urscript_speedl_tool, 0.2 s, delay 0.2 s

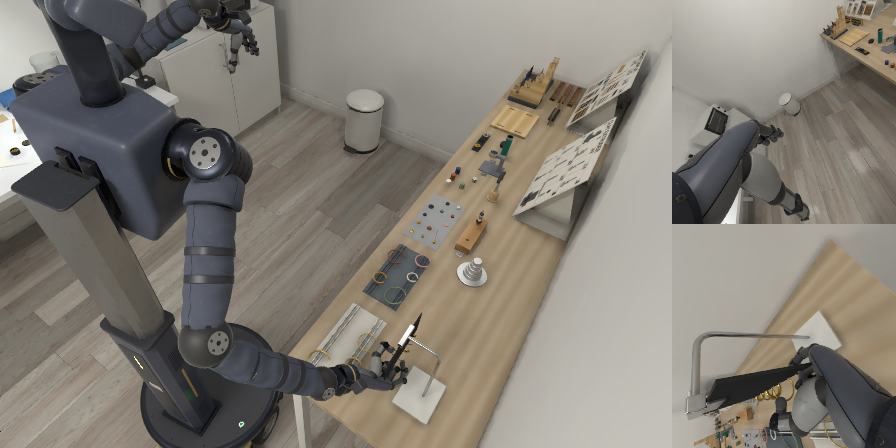R 183 1014 482, 62 -1 78, 59 67 -45, 21, tips 16 22 107, 17 71 108, 6 45 64, -10 42 57, -22 42 52. L -248 623 1187, 0 100 0, -43 0 -90, 96, tips 15 12 123, 21 -106 124, 4 -106 125, -13 -107 122, -28 -104 102. Base. Camera 1945, 2 74 67, 100 -3 0

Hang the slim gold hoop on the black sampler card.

speedl(in_tool([0.003, 0.005, 0.000, 0.00, 0.00, 0.00]), a=5) # right
rq_move(241) # right
set_thumb([0.000, 0.000, 0.000]) # right
set_index([0.000, 0.000, 0.000]) # right
set_middle([0.000, 0.000, 0.000]) # right
set_ring([0.000, 0.000, 0.000]) # right
set_little([0.000, 0.000, 0.000]) # right
speedl(in_tool([0.000, 0.000, 0.000, 0.00, 0.00, 0.00]), a=5) # left
rq_move(0) # left
set_thumb([0.000, 0.000, 0.000]) # left
set_index([0.000, 0.000, 0.000]) # left
set_middle([0.000, 0.000, 0.000]) # left
set_ring([0.000, 0.000, 0.000]) # left
set_little([0.000, 0.000, 0.000]) # left
set_base([0.000, 0.000, 0.00])
